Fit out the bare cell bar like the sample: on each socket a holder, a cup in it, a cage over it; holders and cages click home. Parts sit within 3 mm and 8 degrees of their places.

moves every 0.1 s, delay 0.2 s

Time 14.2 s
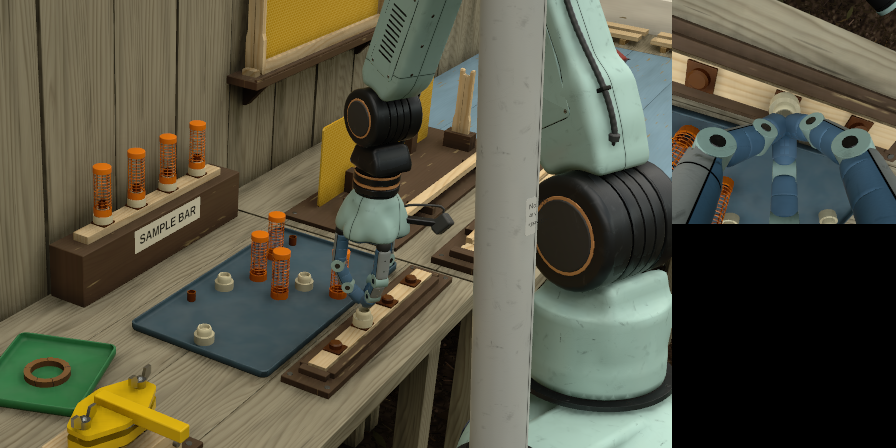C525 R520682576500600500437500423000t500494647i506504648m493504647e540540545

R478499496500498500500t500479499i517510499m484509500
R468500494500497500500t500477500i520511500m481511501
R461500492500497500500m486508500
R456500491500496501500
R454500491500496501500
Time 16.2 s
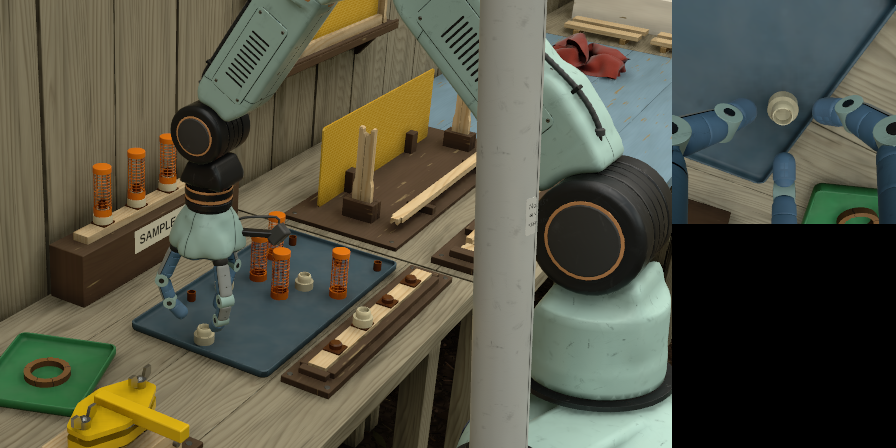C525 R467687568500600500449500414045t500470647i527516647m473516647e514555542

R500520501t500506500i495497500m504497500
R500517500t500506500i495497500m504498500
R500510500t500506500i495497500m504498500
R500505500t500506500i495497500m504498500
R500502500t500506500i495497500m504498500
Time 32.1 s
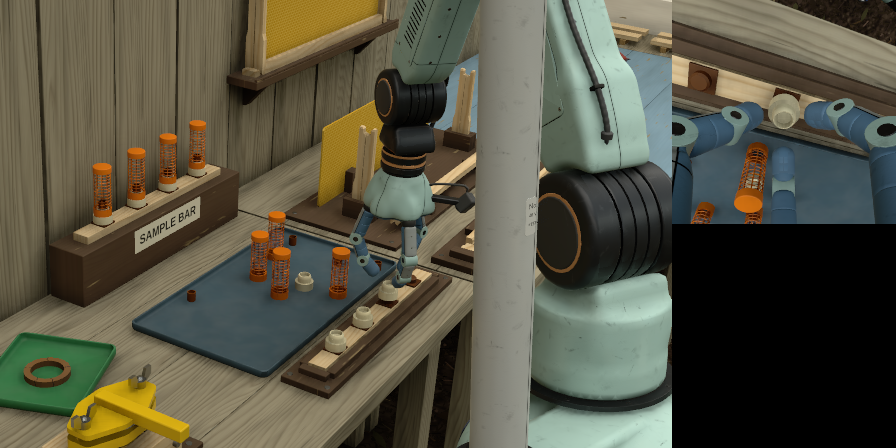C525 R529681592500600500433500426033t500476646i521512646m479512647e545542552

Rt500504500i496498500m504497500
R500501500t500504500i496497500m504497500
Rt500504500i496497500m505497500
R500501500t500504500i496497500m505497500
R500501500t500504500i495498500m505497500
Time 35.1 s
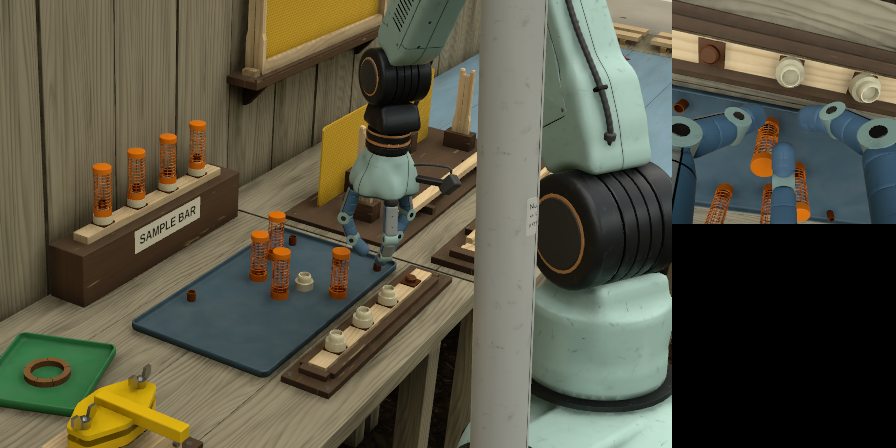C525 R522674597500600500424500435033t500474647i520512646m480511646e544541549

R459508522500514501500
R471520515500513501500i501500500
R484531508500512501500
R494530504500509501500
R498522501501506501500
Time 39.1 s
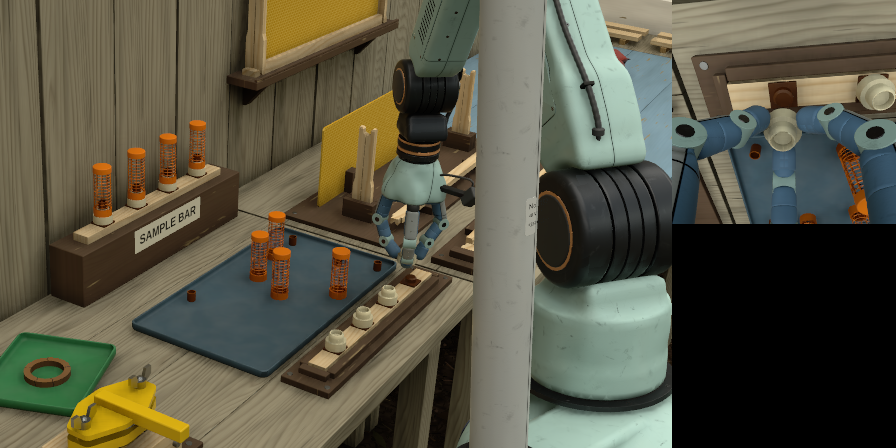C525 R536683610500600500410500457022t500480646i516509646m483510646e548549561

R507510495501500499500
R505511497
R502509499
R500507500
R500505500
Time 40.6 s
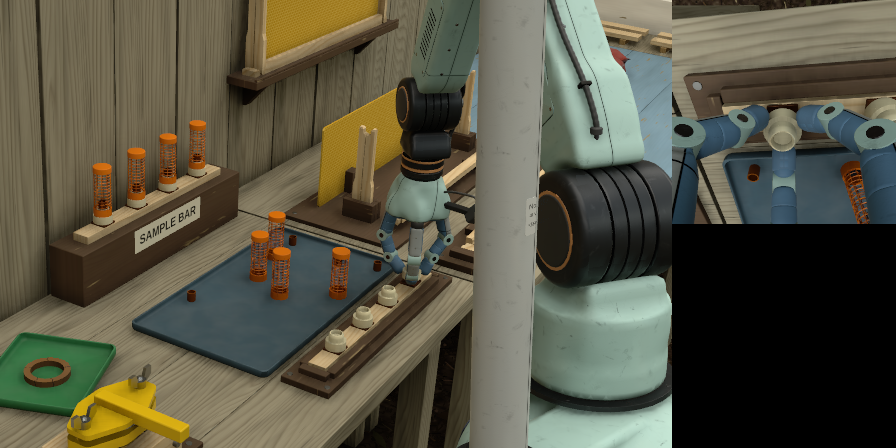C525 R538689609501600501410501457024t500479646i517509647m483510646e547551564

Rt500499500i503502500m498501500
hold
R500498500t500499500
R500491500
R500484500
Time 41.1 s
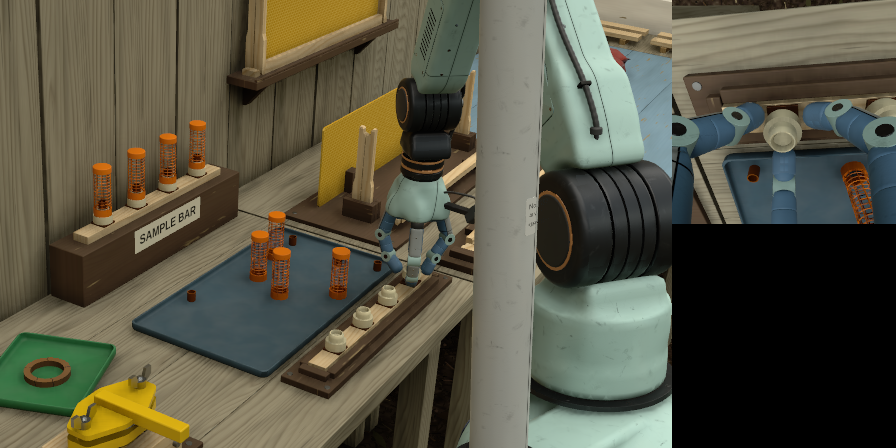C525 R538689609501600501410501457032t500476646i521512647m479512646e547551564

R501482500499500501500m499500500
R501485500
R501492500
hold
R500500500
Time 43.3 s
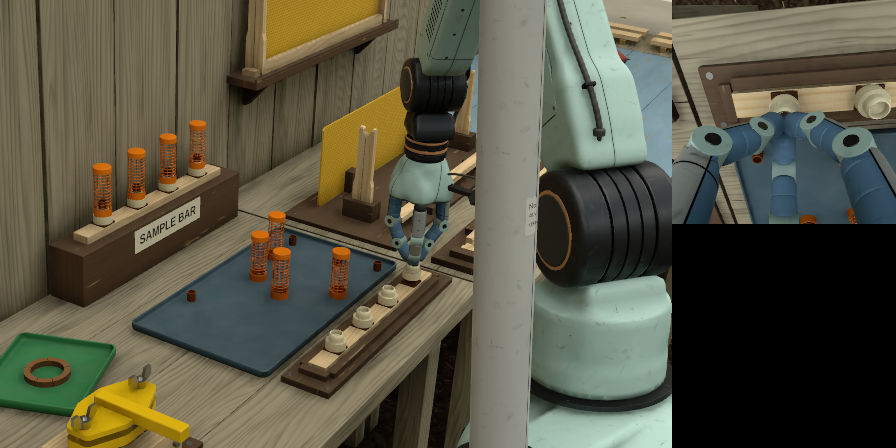C525 R538682609500600500410500457000t500493648i506504648m492504648e549547560

R500511500
R501515500
R501516499m505497498
R501514499t500508497i491495495m508496497
R501512499
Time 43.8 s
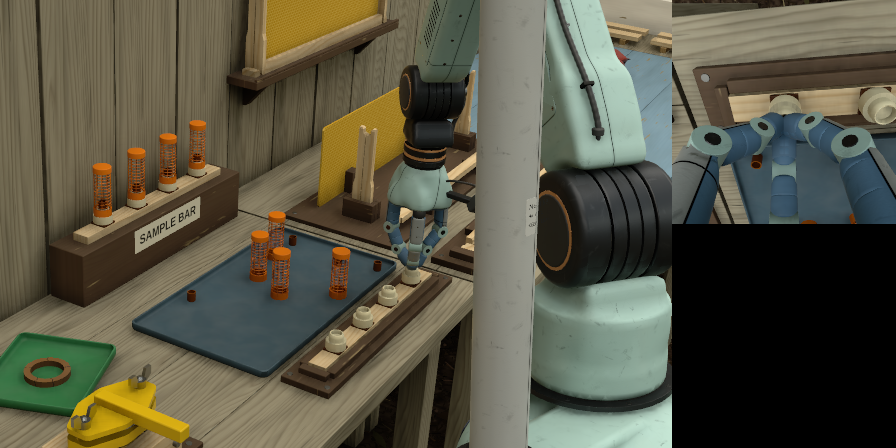C525 R538685609500600501410500457000t500493647i505503647m494503646e549549562

R501501499
R501491499
R500490499t500508496i490494494m509495495
R500494499t500509495i489493493m510494494
R500499500i487492492m511493493
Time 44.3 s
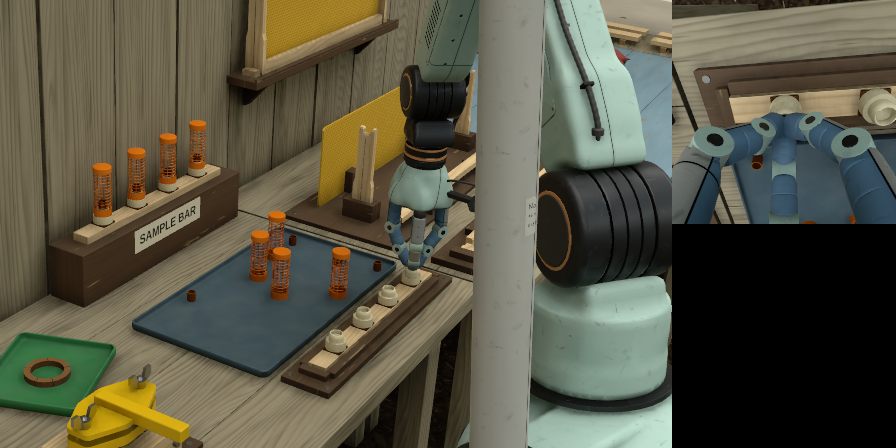C525 R538684609500600500410500457000t500493647i506504647m493504647e549548561

Rt500510495i486492492m512493493
R499499501t500510494i486492491m512493492
R496499506500499500500t500504496i493496494m506496495
R491498513500498500500t500492499i506503498m495503499
R485499522500497500500t500483500i515508500m486508500
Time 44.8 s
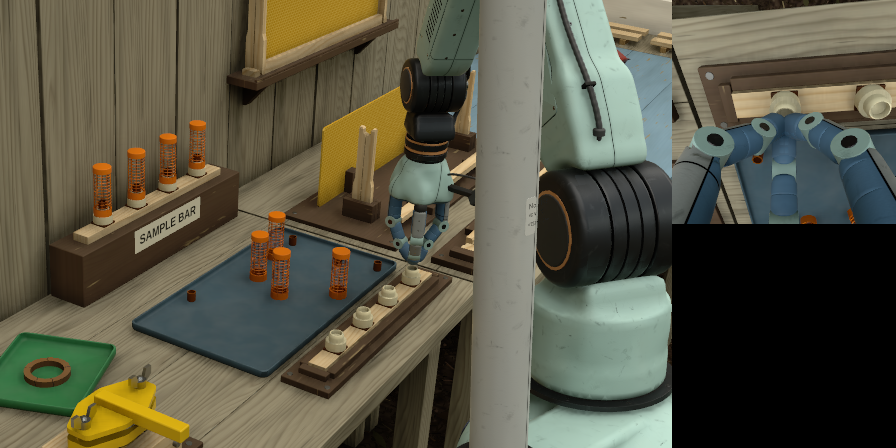C525 R538682609500600500410500457000t500494647i505504648m494504647e549547560

R480500529500496500500
R479504530500495500500i511506501m490506501
R481509528500496501500
R488513519501497501500
R495514508501498500500
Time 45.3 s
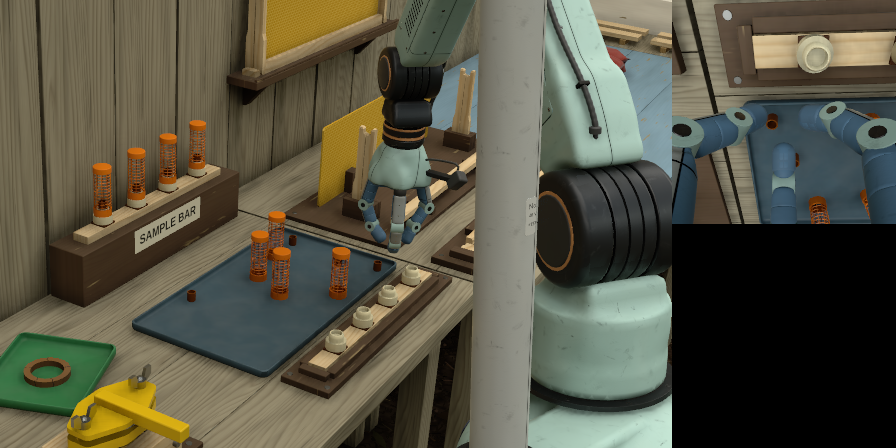C525 R530682621500600500413500451028t500477647i519511647m481511646e546553566

R498509502
hold
hold
hold
R501508499t500505500i495497500m505498500
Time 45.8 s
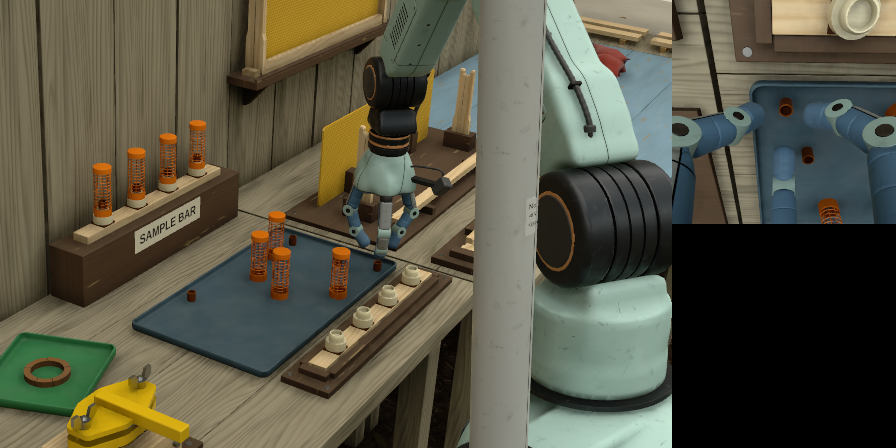C525 R527688626500600500414500449032t500476647i521512647m480512647e544559571

R500515498
R500516499t500505500m505497500
R500512499t500505500i495497500m505497500
R500507500t500505500i495497500m504497500
R500504500t500505500i495497500m505497500
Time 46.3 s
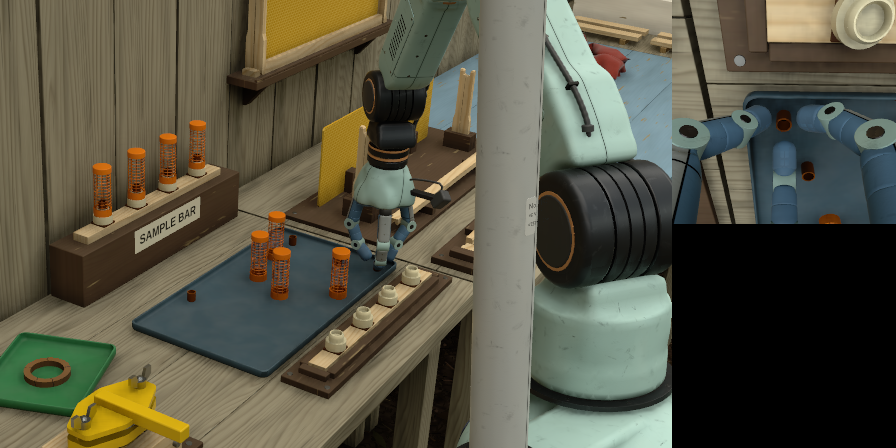C525 R527693626500600500414500449021t500482647i516509647m484509647e543562573

Rt500505500i495497500m505497500
Rt500505500i495497500m505497500
Rt500501499i498499499m502499499
R500499499t500504497i494497496m506497496
R500493499t500505497i493496496m507496496
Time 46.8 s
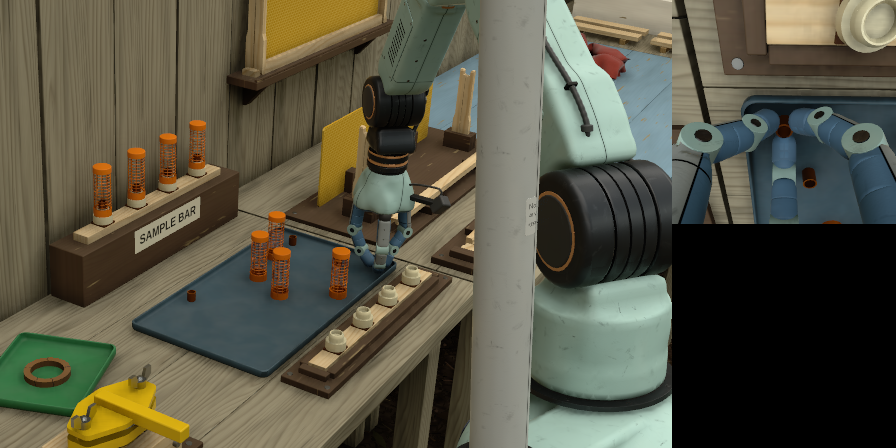C525 R527694626500600500414500449009t500488648i511506648m489506648e543563574

R500484500m506497497
R502475498t500504498i494497497
R504470494
R509471484
R514477477
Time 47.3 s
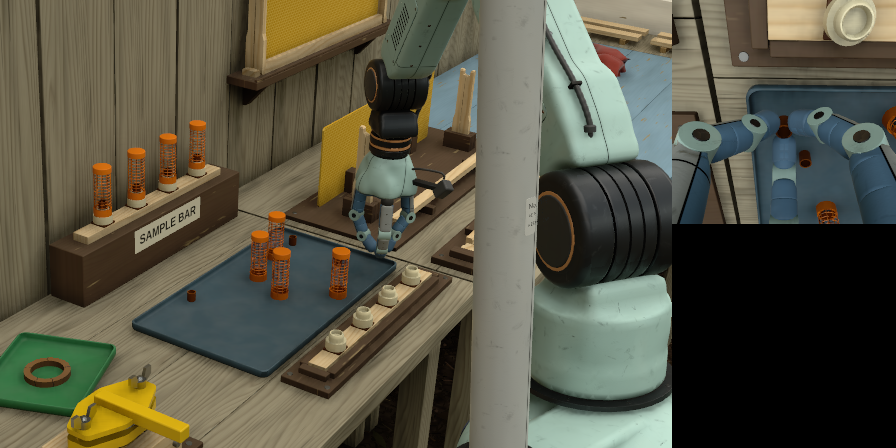C525 R528686625500600500414500449008t500488646i511506647m490506647e544559570

R517487473
R517496473
R513501479499499500500
R508503486
R504503494
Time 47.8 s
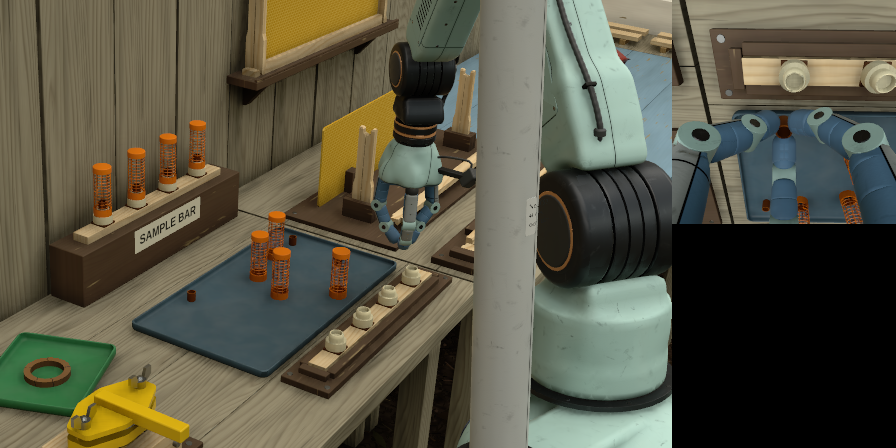C525 R535678612500600501414500448008t500488646i511506647m490506647e548547560

hold
R500500500
hold
R501501499
R504507498
R506512497
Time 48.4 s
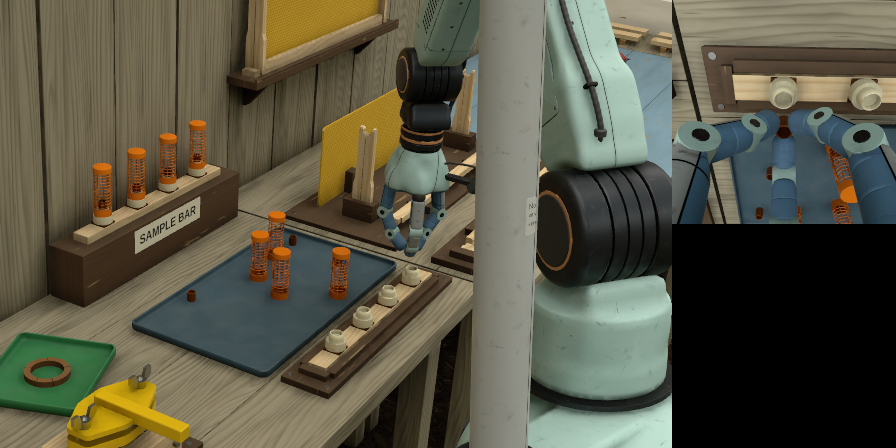C525 R536679610500600500415500448008t500488646i511506647m490506647e549546559

R505511498
R502507500
R500506500
R499506500
R500504500
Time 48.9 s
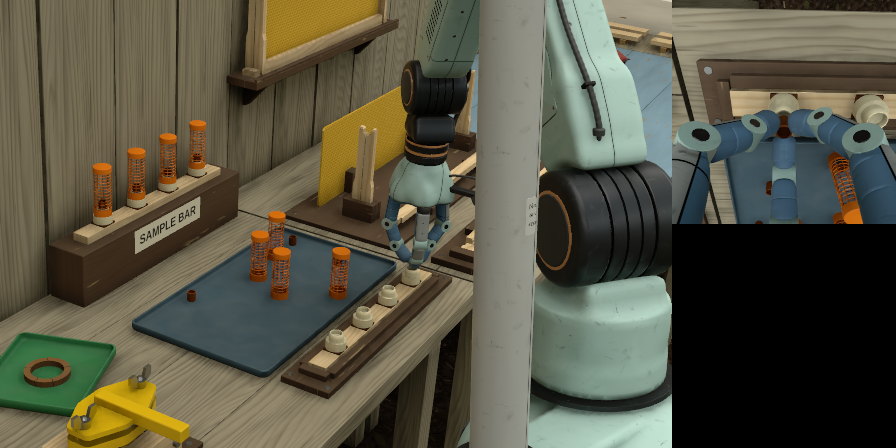C525 R538683609500600500415500448008t500488646i511506647m490506647e549548561

R500502500
hold
hold
hold
Rt500502499i497498498m503498498
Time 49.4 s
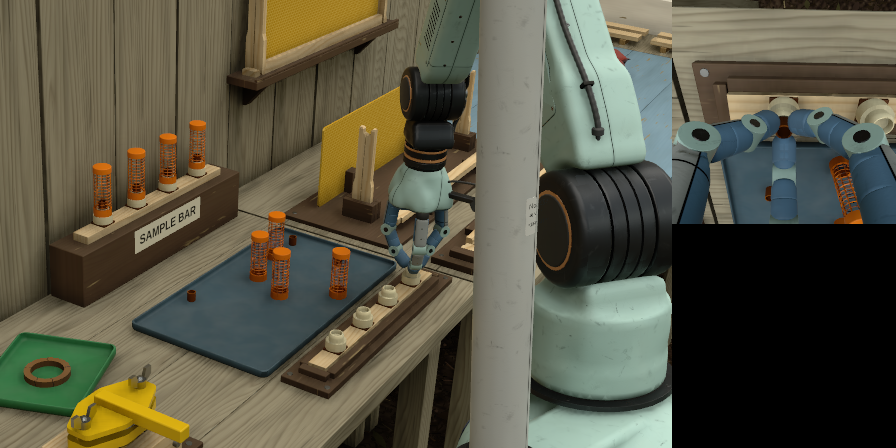C525 R538685609500600500415500448008t500488646i511506647m490506647e549549562

Rt500499500i499500500m501500500
Rt500498500i502501500m498501500
Rt500496500i504502500m496502500
Rt500490500i510506500m490506500
Ri509506500
Ri506504500
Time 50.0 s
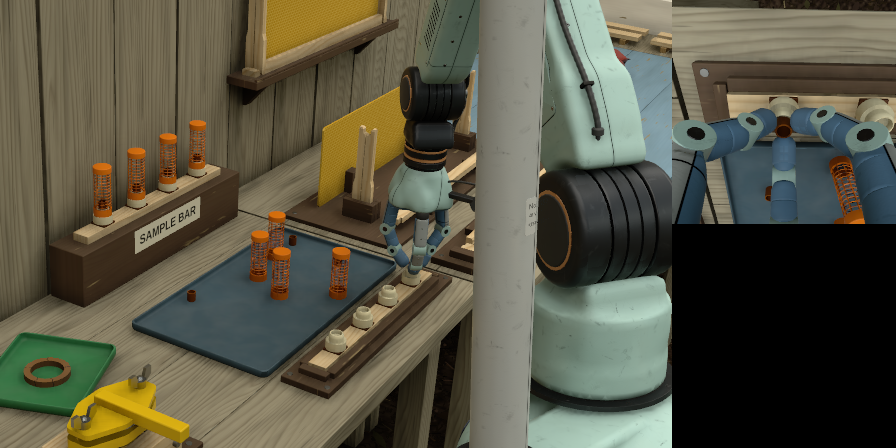C525 R538685609500600500415500448015t500484646i513507647m487507647e549549562

hold
hold
hold
R500495500
R499486501
R490483507
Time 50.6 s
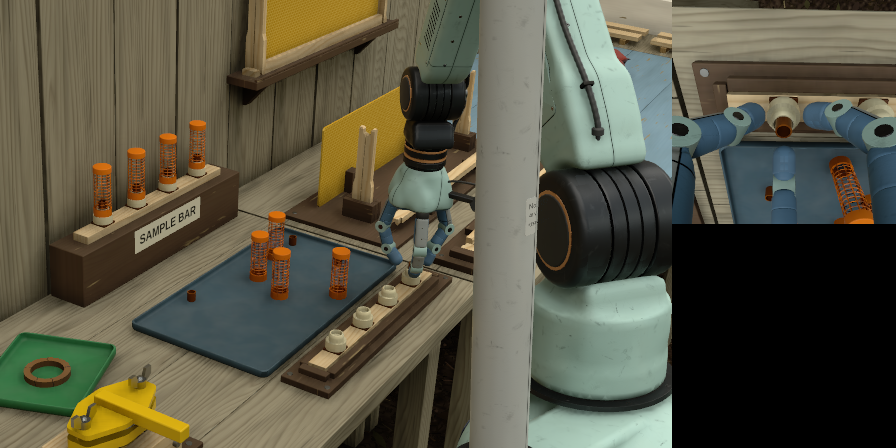C525 R538685609500600500415500448032t500476647i521512647m479512647e549549562

R475488517
R463495526
R457500530
R458505529
R462511526
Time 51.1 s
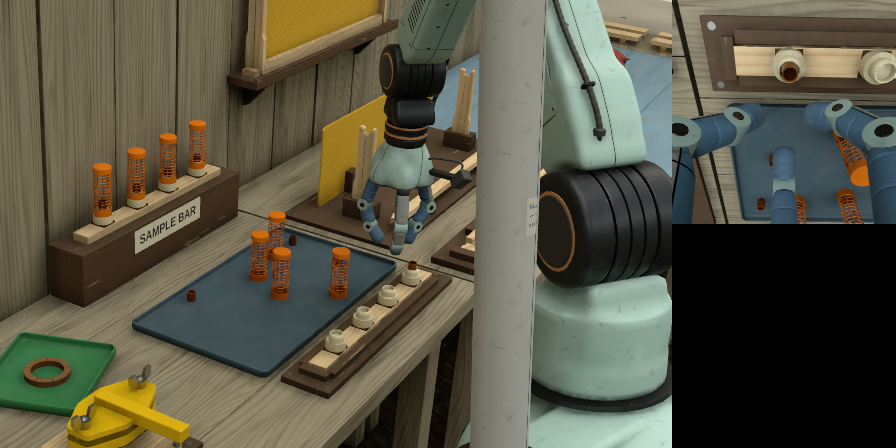C525 R529679615500600500415500448032t500476647i521512647m479512647e546549562

R473516519
R486519510
R495515503
R499507500
hold
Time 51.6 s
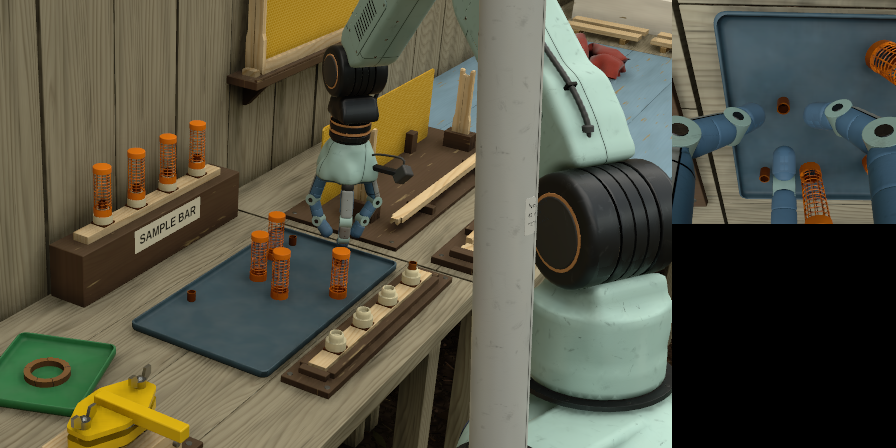C525 R513686628500600499415500448032t500476647i521512647m479512647e537562570

hold
R500508500t500505500i495497499m506497499
R500516501
R499516501t500505500i495497500m505497500
R500512500t500505500i496498500m504497500
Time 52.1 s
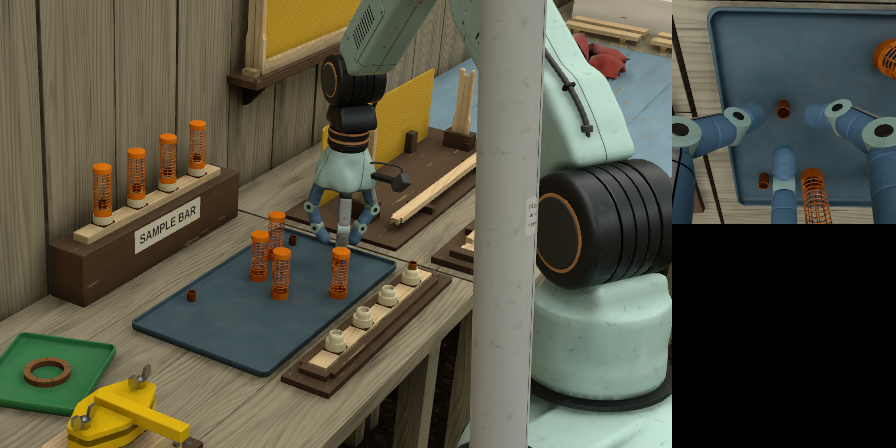C525 R512689628500600500415500448030t500477647i520512647m480512647e537563571

R500508499t500505500i496498500m504497500
R500504500t500505500i496497500m505497500
Rt500505500i496497500m505497500
Rt500505500i496497500m505497500
Rt500503500i498499500m503498500
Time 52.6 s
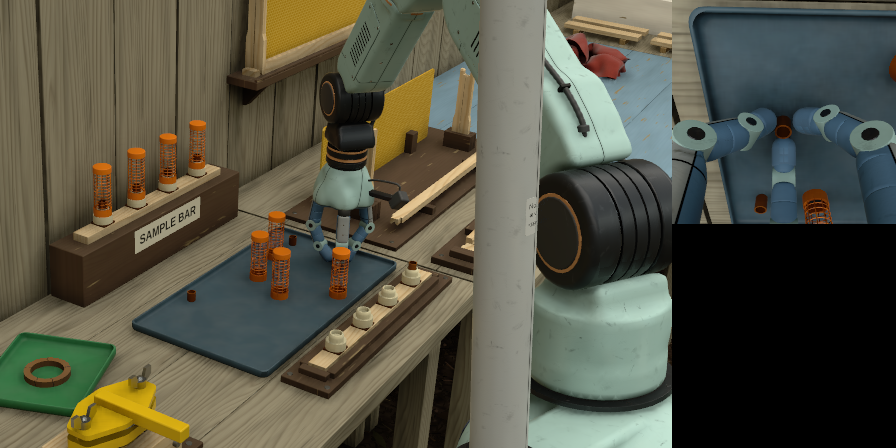C525 R512695628500600500415500448014t500486647i513508647m487507647e536567574

R500499500t500503498i495498497m505497497
R500491500t500504497i494497496m506496495
R500481499500499500500
R501471494m506497497
R502465488500499500500
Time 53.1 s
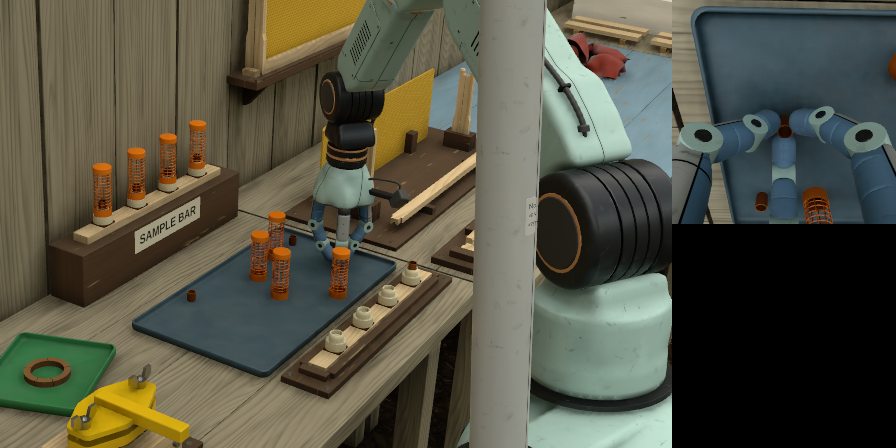C525 R512693628500600500415500448009t500488647i511506646m490506647e536566573

R503465478500499500500
R505470469500498500500
R506478461
R506486456499498499500
R506493453
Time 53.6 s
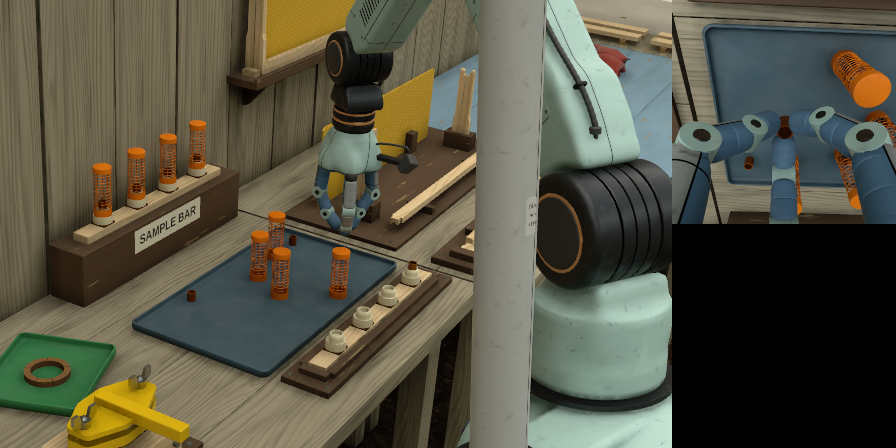C525 R513676619499600501416500446008t500488646i511506646m490506647e540552562

R506498453499499500500
R507501453499499500500
R507504454499498500500
R506507457
R505511463500499500500
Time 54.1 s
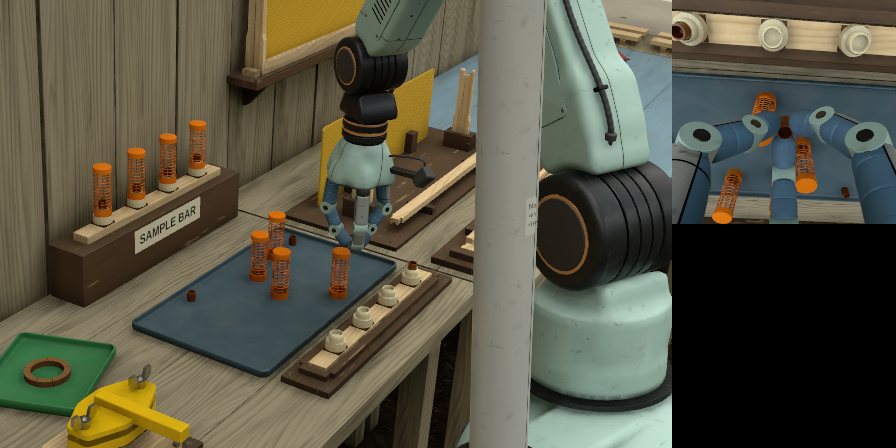C525 R516672594500600500417500444008t500488646i511506646m490506647e543540547

R503514476500499500500
R501515487
R501509496
hold
R500500500
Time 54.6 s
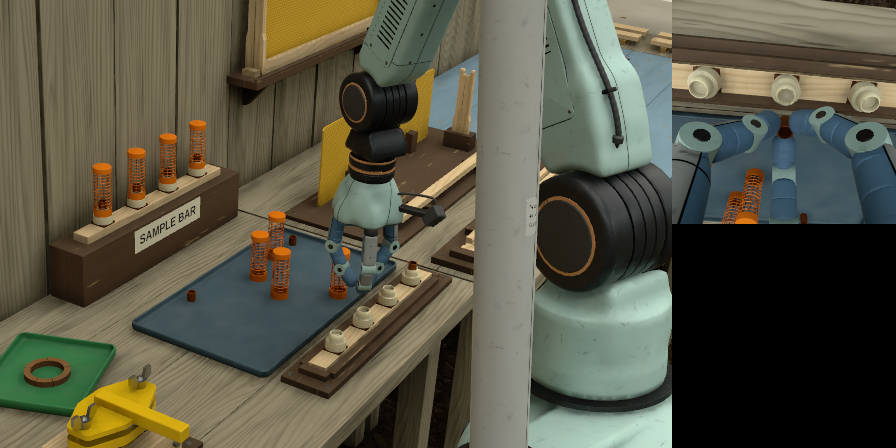C525 R518678577500600501419500442008t500488646i511506646m490506647e541539543

hold
R500501500
R503506499
R506511498
R505511499
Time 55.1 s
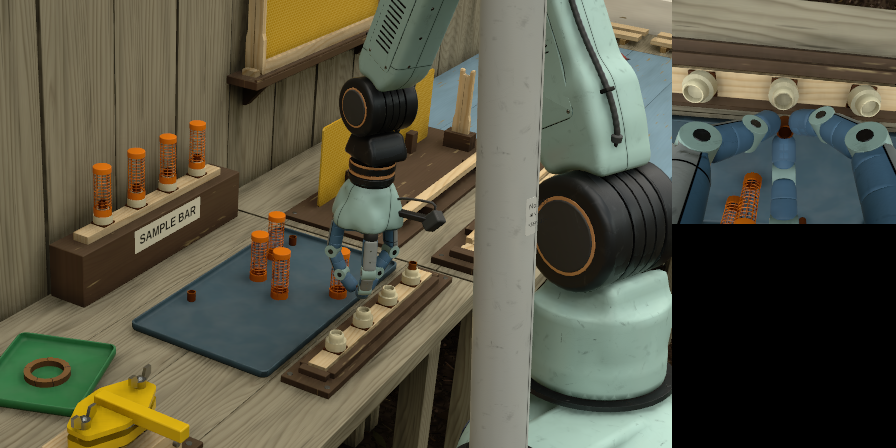C525 R518679577500600500419500442008t500488646i511506646m490506647e541539543

R502508500
R500506500
R500505500
R500504500
R500503500
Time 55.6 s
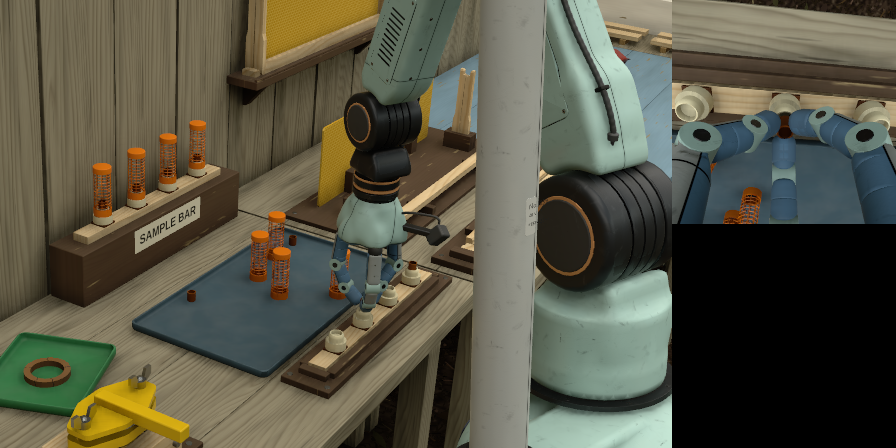C525 R519684576500600500419500442008t500488646i511506646m490506647e539541546

hold
hold
hold
Rt500502499i498498499m503499498
Rt500501500i499500500m501500500
Rt500498500i502501500m498501500
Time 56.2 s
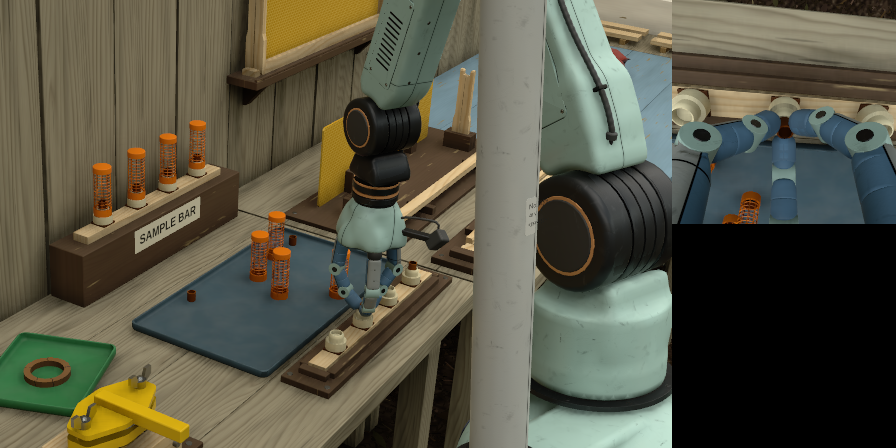C525 R519685576500600500419500442008t500488646i511506646m490506647e539542547

Rt500496500i503502500m496502500
Rt500489500i509506500m490506500
Rt500488500i509506500m490506500
Rt500492500i507504500
hold
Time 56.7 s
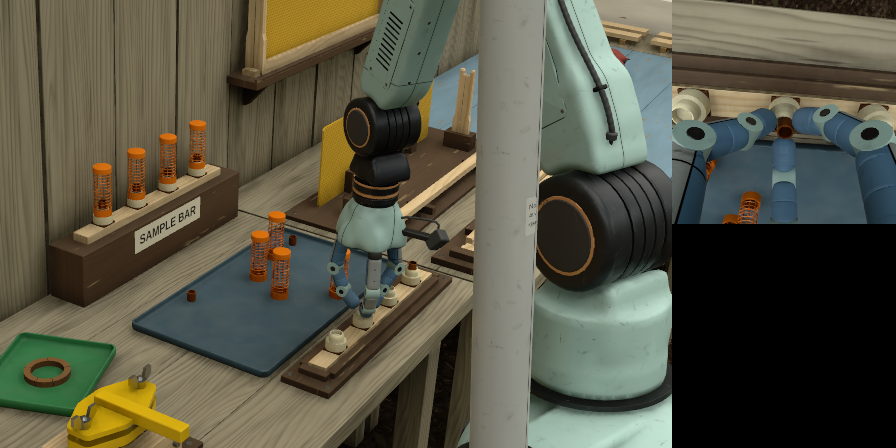C525 R519685576500600500419500442018t500483646i515509646m486508647e539542547

hold
hold
R500495500
R500485501
R497478508500499500500
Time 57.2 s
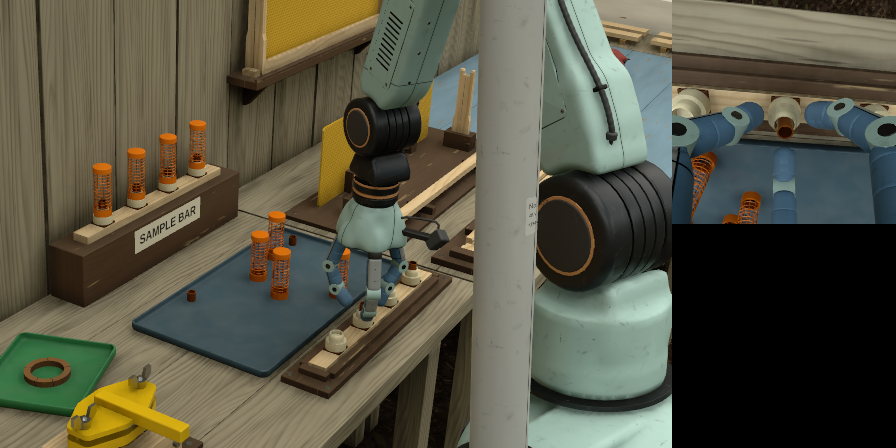C525 R519685576500600500419500442034t500475646i522513647m478513647e539542547

R492476521
R486480535500499500500
R482487543
R481492547500499500500
R481495549500498500500
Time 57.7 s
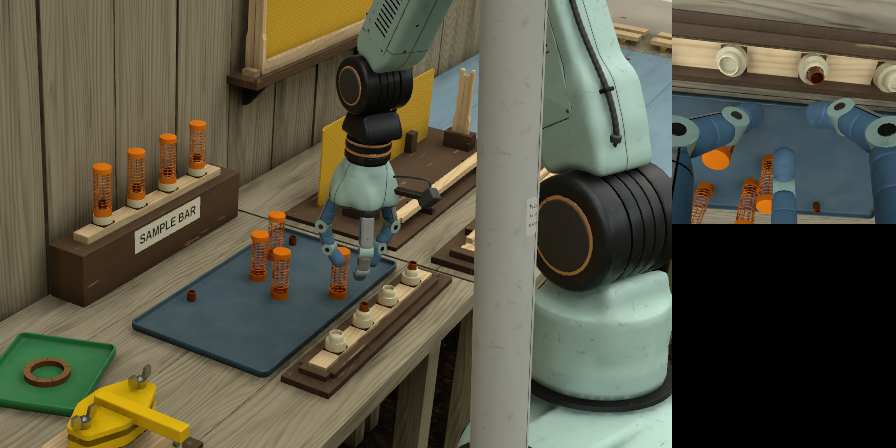C525 R515674588500600500420500441035t500475646i522513647m478513647e542539544

R480498549
R480500548500499500500
R480501549501499500500
R481503548501498500500
R481506548
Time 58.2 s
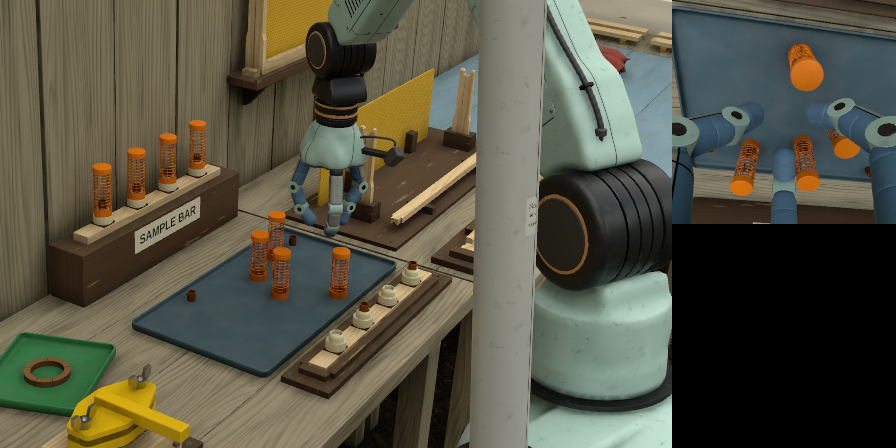C525 R506673614500600499421500439035t500475646i522513647m478513647e537549557

R481511547
R483517542501499501500
R486524535501498501500
R490526524
R495524512
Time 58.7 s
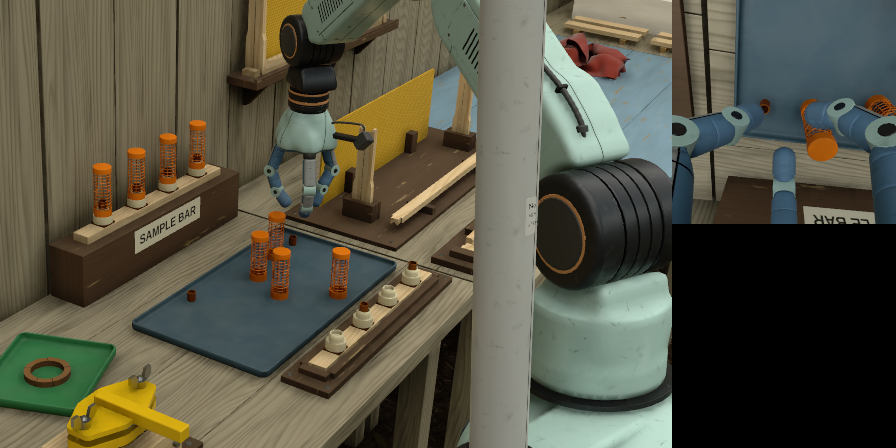C525 R497679639500600499423500437035t500475646i522513647m478513647e532568572

R499516503
R500507500
R500502500
hold
hold
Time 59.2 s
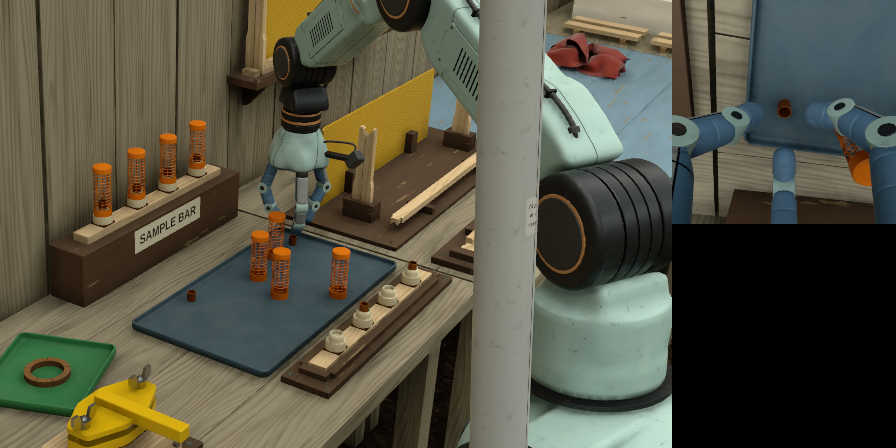C525 R495688644500600500423500436035t500475646i522513647m478513647e529579578

R500508500t500505500i496498500m505497500
R499515500
R499516500t500505500i496498500m505497500
R499512500t500505500i496498500m505497500
R500508500t500505500i496498500m505497500
